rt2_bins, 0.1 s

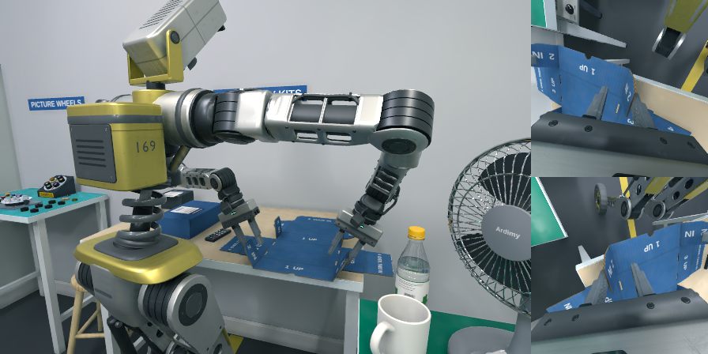R 289 -373 62, -8 43 -90, -17 88 44, 40. L 242 -125 62, 8 -43 -90, -16 88 -44, 40. Base. Camera -439 -567 415, 85 49 -19, 50 -87 -1

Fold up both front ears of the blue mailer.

0 126 138 129 133 128 128 163 130 118 129 123 128 128 162 128 128 128
